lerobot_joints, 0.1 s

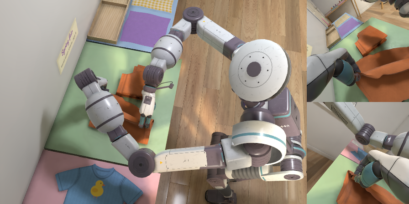R joints 113 45 -84 122 92 -40 -14, 584 66 846, 2 27 -96, 9 96 27, 0, tips 22 52 151, 30 70 154, 6 70 154. L joints 109 17 -55 72 82 -96 -46, 841 -5 877, 1 23 -97, 8 97 23, 0, tips 18 -52 151, 26 -69 154, 6 -68 153. Torso joints 285. Base. Camera 481 874 2389, 5 -52 -85, -98 -19 6
{"right_j1.pos": 113.4, "right_j2.pos": 45.4, "right_j3.pos": -83.9, "right_j4.pos": 122.1, "right_j5.pos": 92.4, "right_j6.pos": -40.3, "right_j7.pos": -13.9, "right_grip.pos": 0, "right_thumb_x.pos": 21.9, "right_thumb_y.pos": 51.5, "right_thumb_z.pos": 151.2, "right_index_x.pos": 30.2, "right_index_y.pos": 70.4, "right_index_z.pos": 154.3, "right_middle_x.pos": 6.4, "right_middle_y.pos": 69.8, "right_middle_z.pos": 153.5, "left_j1.pos": 108.9, "left_j2.pos": 17.0, "left_j3.pos": -55.2, "left_j4.pos": 71.6, "left_j5.pos": 81.8, "left_j6.pos": -95.7, "left_j7.pos": -45.7, "left_grip.pos": 0, "left_thumb_x.pos": 17.8, "left_thumb_y.pos": -51.6, "left_thumb_z.pos": 150.9, "left_index_x.pos": 26.0, "left_index_y.pos": -69.0, "left_index_z.pos": 154.5, "left_middle_x.pos": 5.7, "left_middle_y.pos": -68.2, "left_middle_z.pos": 152.8, "t1.pos": 284.6, "forward.pos": 0.0, "left.pos": 0.0, "turn_left.pos": 0.0}

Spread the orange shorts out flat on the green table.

{"right_j1.pos": 111.6, "right_j2.pos": 46.8, "right_j3.pos": -83.1, "right_j4.pos": 122.2, "right_j5.pos": 94.5, "right_j6.pos": -38.8, "right_j7.pos": -17.4, "right_grip.pos": 0, "right_thumb_x.pos": 24.8, "right_thumb_y.pos": 74.2, "right_thumb_z.pos": 140.8, "right_index_x.pos": 29.0, "right_index_y.pos": 52.3, "right_index_z.pos": 146.8, "right_middle_x.pos": 6.3, "right_middle_y.pos": 62.1, "right_middle_z.pos": 150.1, "left_j1.pos": 108.9, "left_j2.pos": 15.9, "left_j3.pos": -56.1, "left_j4.pos": 71.6, "left_j5.pos": 80.3, "left_j6.pos": -95.3, "left_j7.pos": -44.4, "left_grip.pos": 0, "left_thumb_x.pos": 24.2, "left_thumb_y.pos": -74.4, "left_thumb_z.pos": 141.7, "left_index_x.pos": 28.5, "left_index_y.pos": -47.6, "left_index_z.pos": 145.4, "left_middle_x.pos": 6.8, "left_middle_y.pos": -61.7, "left_middle_z.pos": 149.9, "t1.pos": 284.4, "forward.pos": -0.1, "left.pos": 0.0, "turn_left.pos": 0.0}
